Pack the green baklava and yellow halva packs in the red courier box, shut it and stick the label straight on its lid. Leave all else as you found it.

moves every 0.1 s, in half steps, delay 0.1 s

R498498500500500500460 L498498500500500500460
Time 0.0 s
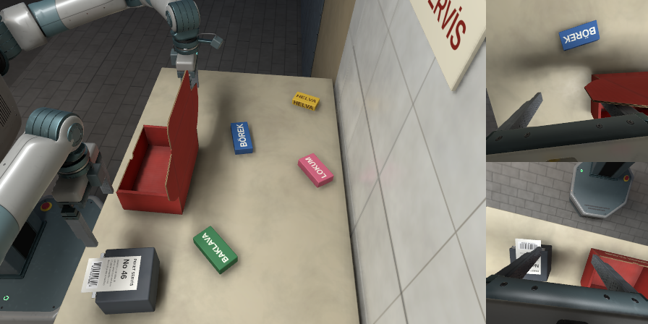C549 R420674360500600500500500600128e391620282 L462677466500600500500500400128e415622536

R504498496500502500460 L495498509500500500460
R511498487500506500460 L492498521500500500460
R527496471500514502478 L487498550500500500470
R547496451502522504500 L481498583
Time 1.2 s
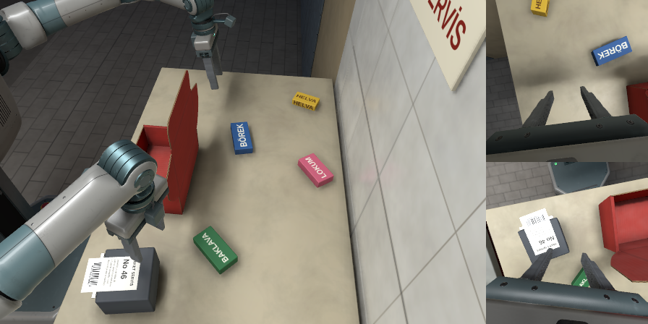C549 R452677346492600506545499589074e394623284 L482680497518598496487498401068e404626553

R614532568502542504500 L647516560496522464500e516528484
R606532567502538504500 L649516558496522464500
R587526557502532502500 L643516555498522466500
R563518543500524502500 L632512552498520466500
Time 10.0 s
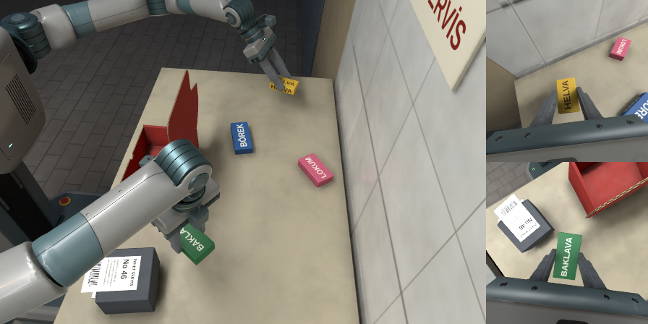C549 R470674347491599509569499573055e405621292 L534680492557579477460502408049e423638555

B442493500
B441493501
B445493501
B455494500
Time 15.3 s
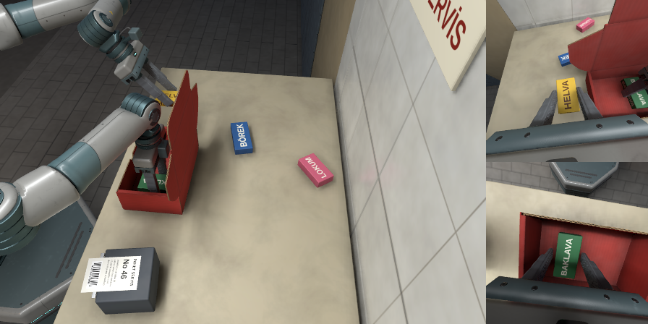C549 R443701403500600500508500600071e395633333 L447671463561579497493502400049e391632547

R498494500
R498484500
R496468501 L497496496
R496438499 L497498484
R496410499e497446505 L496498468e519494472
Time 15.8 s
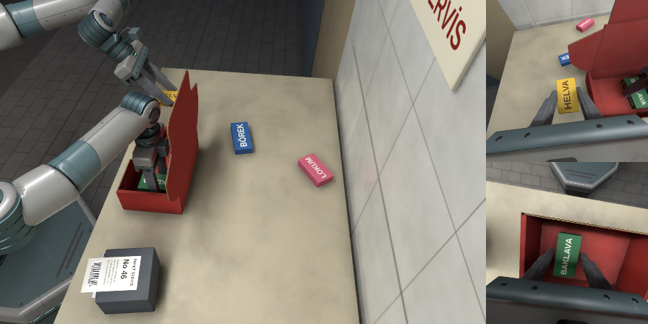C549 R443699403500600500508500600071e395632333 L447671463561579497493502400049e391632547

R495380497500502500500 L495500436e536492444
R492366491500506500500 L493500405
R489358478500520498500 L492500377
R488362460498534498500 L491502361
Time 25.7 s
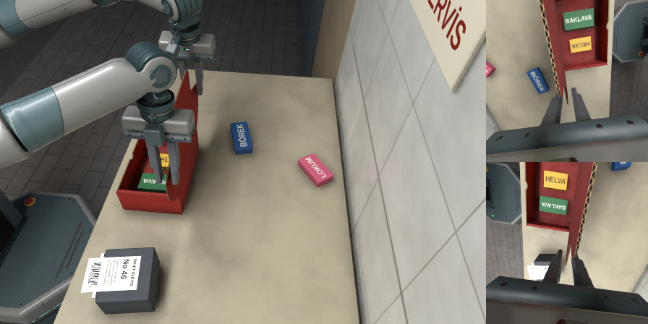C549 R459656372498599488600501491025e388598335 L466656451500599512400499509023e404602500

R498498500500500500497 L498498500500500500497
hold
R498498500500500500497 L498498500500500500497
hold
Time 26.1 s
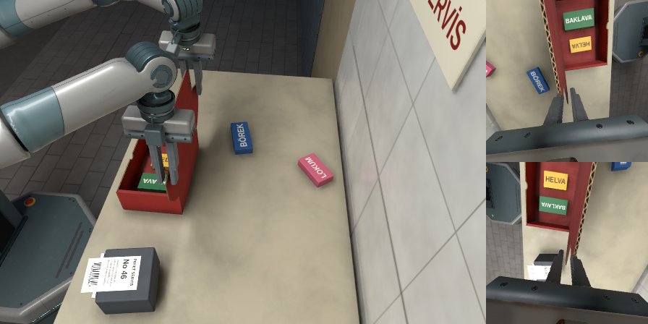C549 R459656372498599488600501491018e388598336 L466656451500599512400499509018e404603500

R496498501500500500497 L496498501500500500497
hold
R496498501500500500497 L496498501500500500497
hold
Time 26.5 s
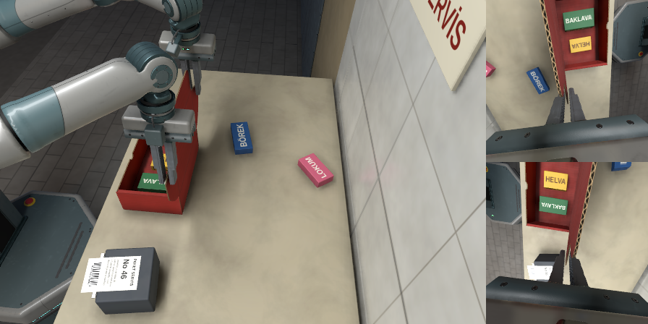C549 R459656373498599488600501491012e388598336 L466656451500599512400499509012e404603500

R498496500500500500497 L498498500500500498497
hold
hold
hold
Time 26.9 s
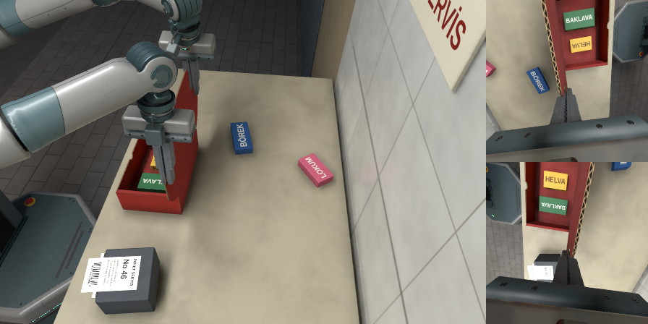C549 R459656373498599488600501491003e388598336 L466656451501599512400499509002e404602500

R496498501500504500497 L496498501500498500500
R494498501500510500500 L494498499500492500500
R490498500500518500500 L490498500500482500500
R486498501500528500507 L485498499500472500500
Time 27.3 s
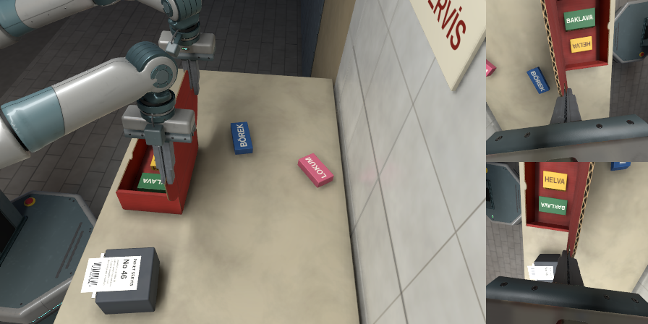C549 R459656373498599488599501490002e388598336 L466656451501599512400500507002e404602501

R480498504500540500500 L482498500500460500500
R477498507500552500500 L477498498500450500500
R475498509500560500500 L473498495500440502500
R474496511500566500500 L472498493500434502500e500498492
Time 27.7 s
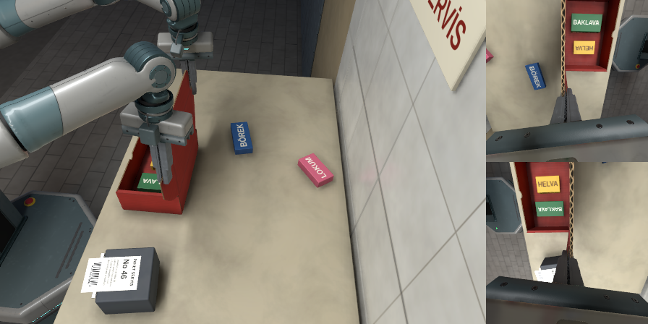C549 R457656373496599488596500471002e388597335 L464656451498599512401500489002e404602501

R474496513500568500500 L471498489500432502500
R475496515500570500500e500492510 L473498487502430500500
R477496519500570500500 L473498485502430500500
R478496521500572500500 L475498485500430500500
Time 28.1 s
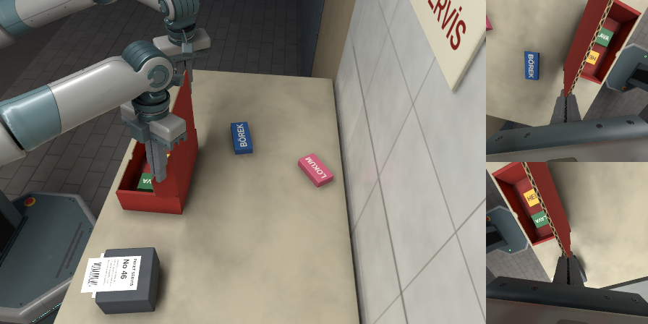C549 R453656375492599490580500439003e387596335 L460656450494599511411500455002e404602501

R480498522500572500500 L476498482500430502500
R482498524500570500500 L478498480500430502500e500498490
R485498525500570500500 L479498478500428502500e502496487
R487498527500570500500 L483498477500428500500e500494490
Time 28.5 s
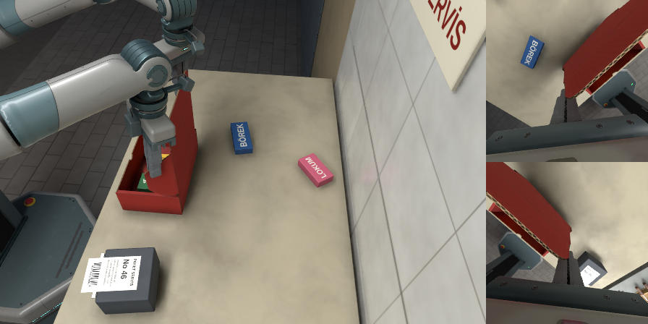C549 R450656378489599494551500414003e386594335 L457656447490599508434500425002e403601501

R489498527500570500500 L485498475500430500500
R491498526500568498500 L487500476500432500500
R491500524501562496500 L485500476499438496500
R488500523500556492500 L484502479498444492500
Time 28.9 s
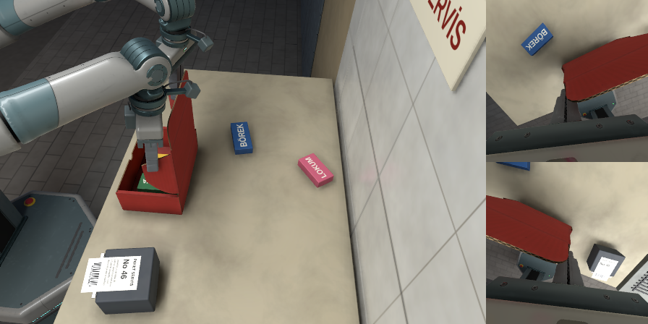C549 R449656382487599498515500401002e386593336 L455656443488599504467500406002e403600501

R483504518501544484500 L478506484497456484500
R476508513499530474500 L474510491495470476500
R469514508499516465500 L467516496495484466500e476482572
R460520506498508458500 L460522502496494458500
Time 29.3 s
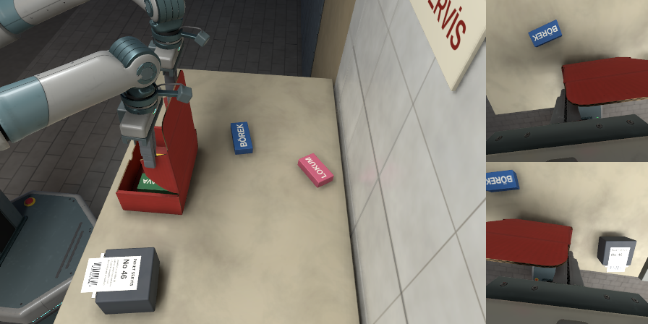C549 R447657385495600500489500401003e383590332 L452657441495600501493500400002e402598506

R458526504496504452500e446460435 L458528502495498452500
R456530505496502450500 L456532505494500450500
R458532504496500450500 L458534504494500450500
R460534504496500452500 L460538504495500452500
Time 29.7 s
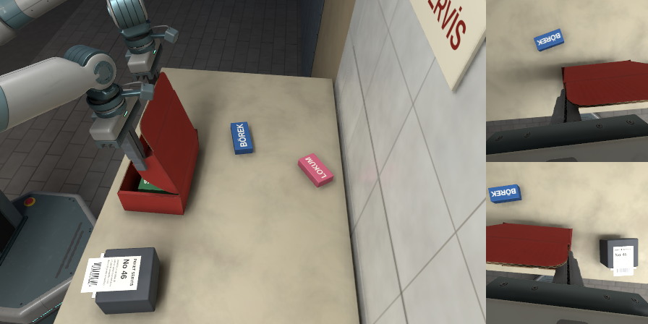C549 R441661386520598498486501401003e375584321 L446661441520598498496499400002e397595519

R462536502495498454500 L464540503495500452500
R465538501495498454500 L466540505497502454500
R469536500494496458500 L470538504498504458500
R476534501495494462500e505504505 L475536505500506461500e504514507
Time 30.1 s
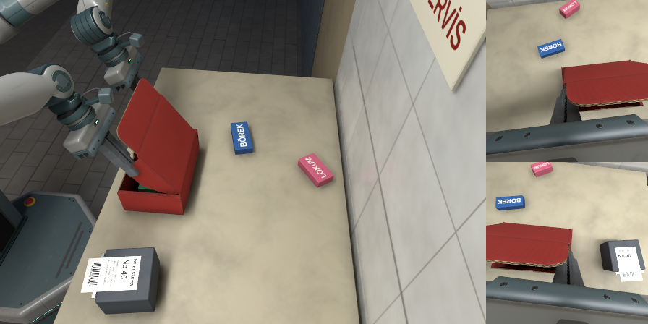C549 R436667386546589496487502401003e369580317 L441667441546589496495498400002e394595527

R482530500494494469500 L481532506502506467500e506516501
R485524499493494475500 L487526505503504473500e508512498
R488516500495496483500 L491518504503504483500
hold
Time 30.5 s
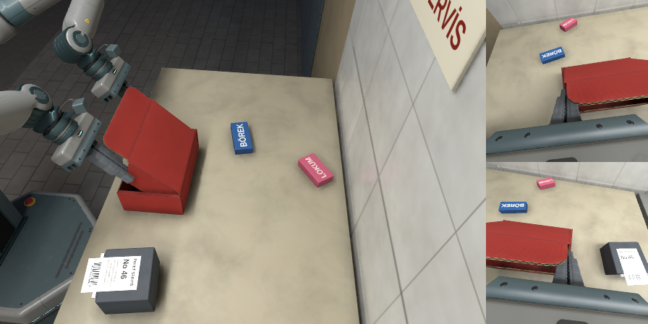C549 R433672386563578494491500400003e370580317 L438672442562578494491500400002e394597528

L496504501
L496500501500500500500
R498498500
hold
L498500500
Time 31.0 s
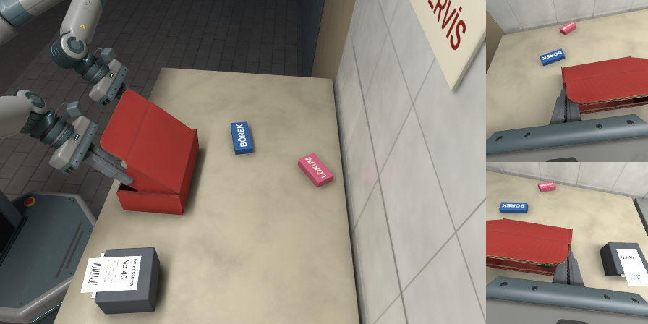C549 R432674386566575494492499400002e371581318 L437673442566575494490501400002e394597527

hold
hold
R500496500
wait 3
L498500500500500500540
L498500500500500500540
L498498500500500500540
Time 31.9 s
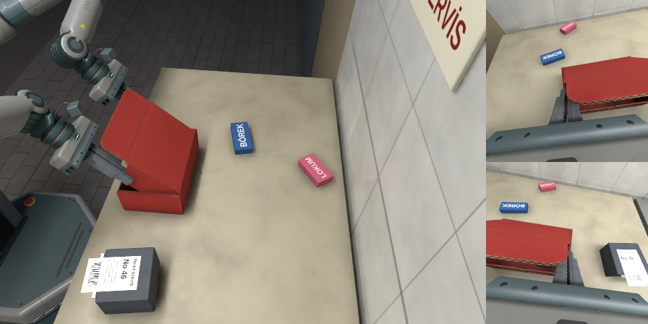C549 R432673386565575494492499400003e371581318 L437673442565575494490501400019e394598527

hold
hold
L498498498
R498498500 L498496498
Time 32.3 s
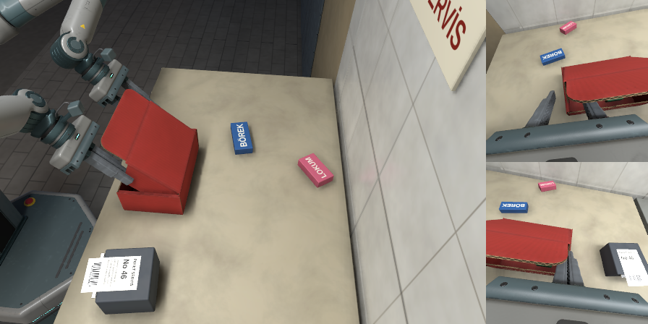C549 R432673386565576494492499400002e371581318 L437673442565576494490501400059e394598527

L490490500
L482480504498500500500
L470464514495506503500
L465454529487512507500
L476458552476524515500e420508638
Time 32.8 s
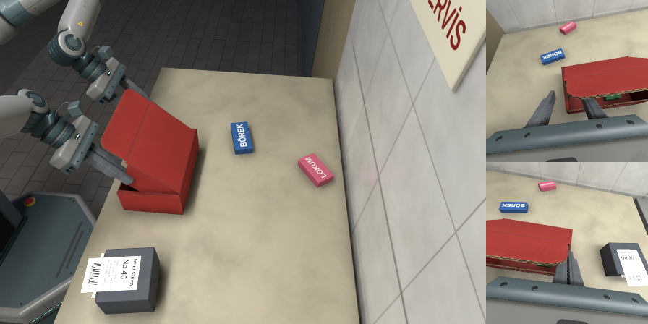C549 R432673386565576494492499400002e371581318 L435671443565576493490500401059e393596529

L490472571467534521500e394540676
L511482573460542526500
L529486562456546527500
L555488532454548527500
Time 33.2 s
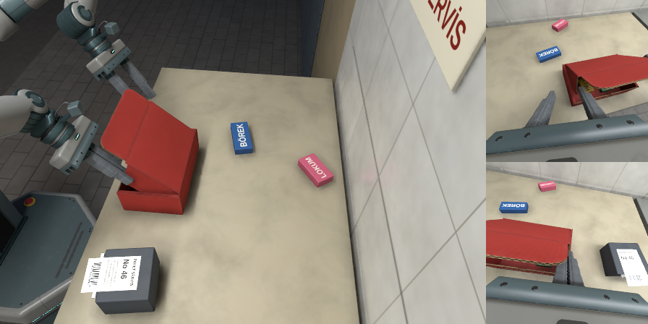C549 R432673386565576494492499400003e371581318 L433666452554580473475485404059e379600552

L580488502452548526500
L599488476452546526500
L609488462452546526500
L607488456456544525500
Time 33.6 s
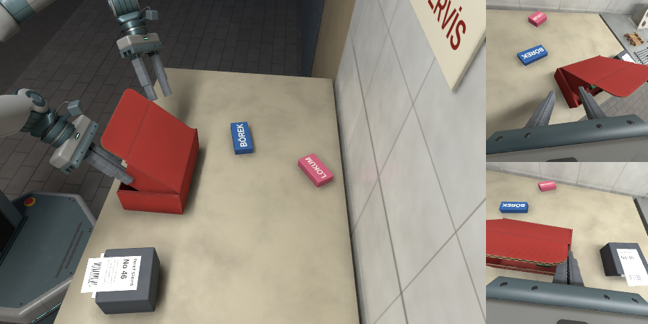C549 R432673386565576494492499400002e371581318 L443665455531576443457457420059e374613563

L602490457458544523500
L592494449459540520500
L581506435461536520500
Re502504502 L563520416467530517500e592590359
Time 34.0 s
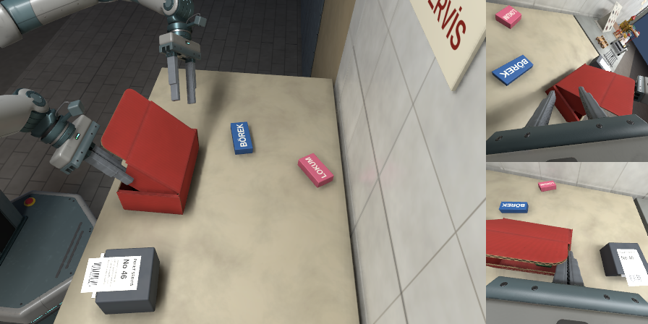C549 R432673386565576494492499400002e371581318 L460664449504563423449435444059e388627551

L535540397478520511500e573582375
L510556386487512505500e548568403
L491564382
L482562389
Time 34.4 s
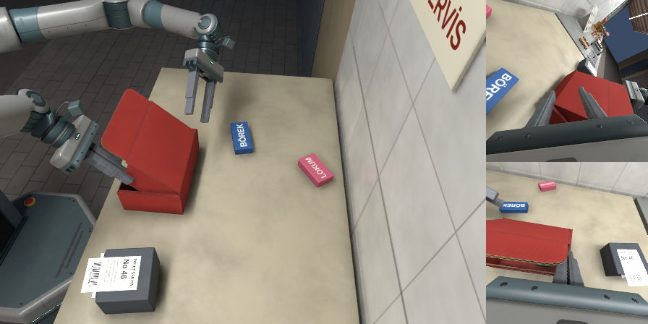C549 R432673386565576494492499400002e371581318 L468669435488551415448423462059e400640532

L476554409
L475544434
L476534460
L479522478
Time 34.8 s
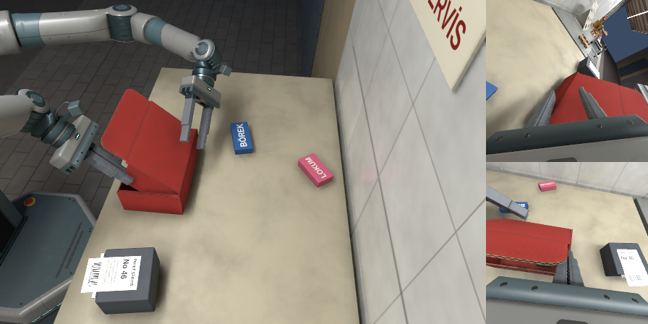C549 R432673386565576494492499400003e371581318 L465679419487550414448423463059e403646525

L485512489
hold
hold
hold
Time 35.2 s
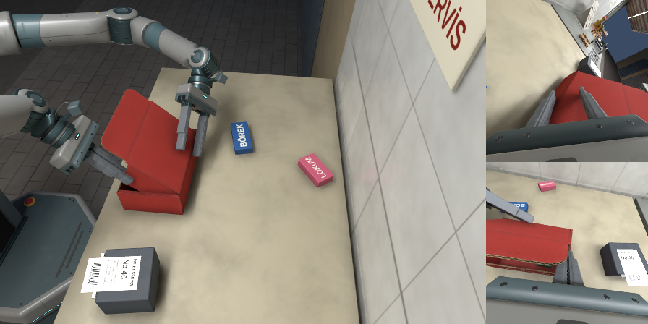C549 R432673386565576494492499400003e371581318 L463682416488550414448423463060e403648525

R498498500502500498520
hold
hold
R498498498500500500500
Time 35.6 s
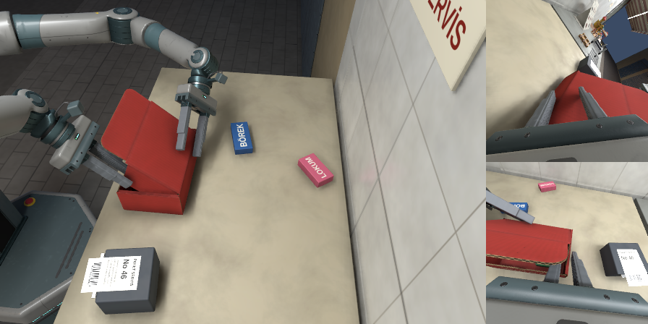C549 R432673386565575494492499400023e371581318 L463682416488550414448423463060e403648525

R496494499
R488486500
R474472503500500498500
R452452505499500494500
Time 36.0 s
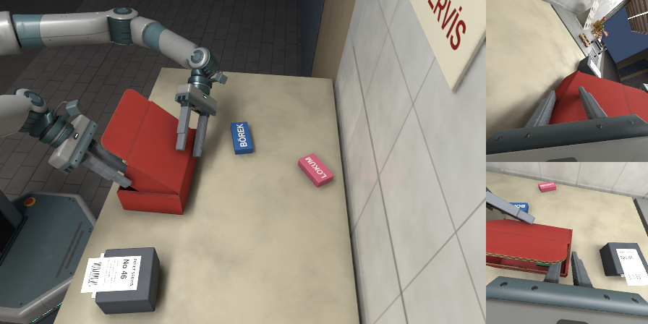C549 R432672386565575494492499400023e371581318 L463682416488549414448423463060e403648525

R433432511e464450505
R422410520502502498500e449432510
R425396531501502506500e440420516
R435386544503502516500e439422522 L496500501
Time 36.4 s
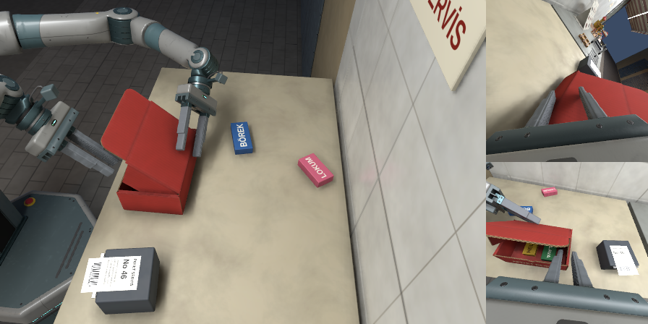C549 R422662388567574494491500400023e365574318 L463682416488550414448423463060e402648525

R452386556501500526500e449432531
R471390571504500538500
R496406582505500548500
R529436592506500560500
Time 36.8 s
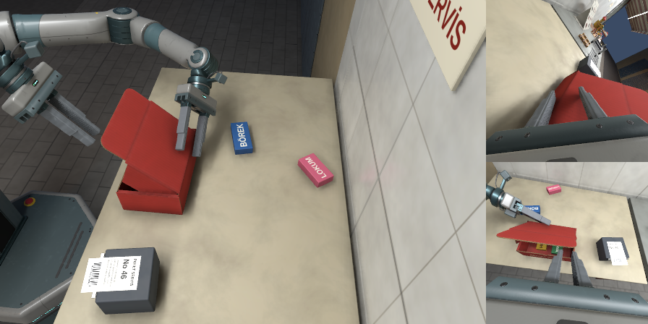C549 R415645397556583494491499400023e357562322 L463682416488550414448423463060e402648525

R553466593507500564500
R567488589507498564500
R564496577507498556500
R550498557507500544500
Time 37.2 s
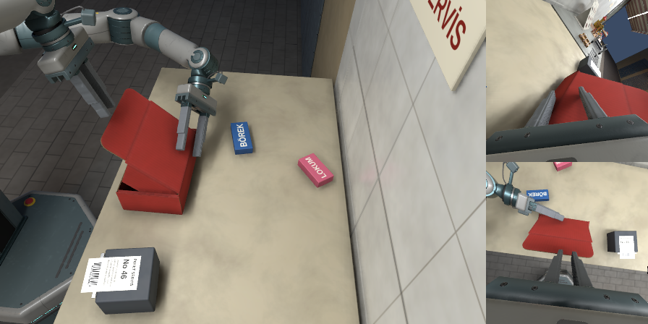C549 R423639411525597497491499400023e366565335 L463682416488550414448423463060e402648525

R532496538505500527500
R516498519503500514500
hold
R500498502
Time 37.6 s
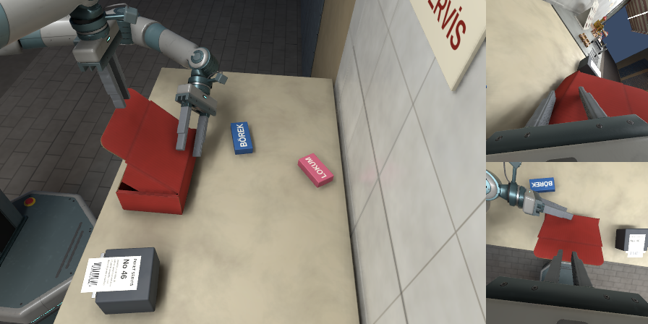C549 R429638417509600499491500400023e376572346 L463682417488550414448423463060e402648525

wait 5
R497500496
hold
hold
hold
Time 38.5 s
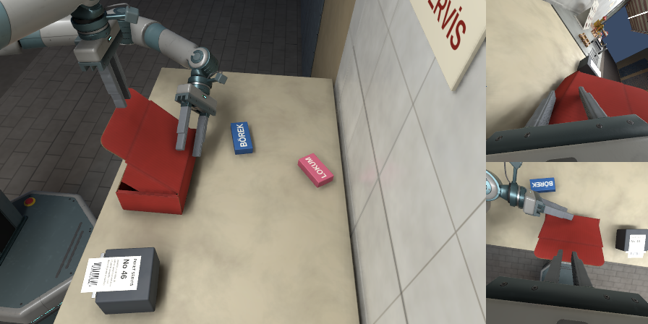C549 R429639418509600499491500400023e376572347 L463682417488550414448423463060e402648525

R484510499
R470520502500502500500
R462528502500502498500
R462530502501500496500
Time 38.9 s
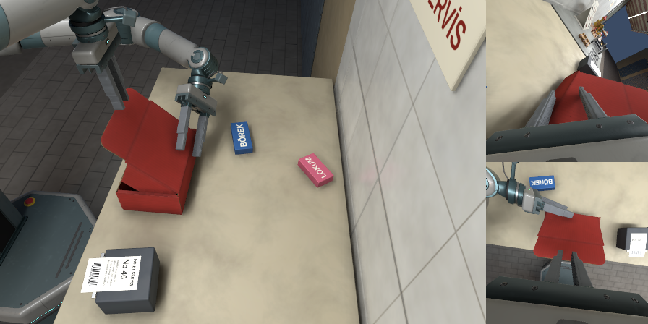C549 R427641418509600499491500400023e376572346 L463682417488550414448423463060e402648525

R464530501500500488500
R465532501498500478500
R467534500497500466500
R467538500496500458500e463458499
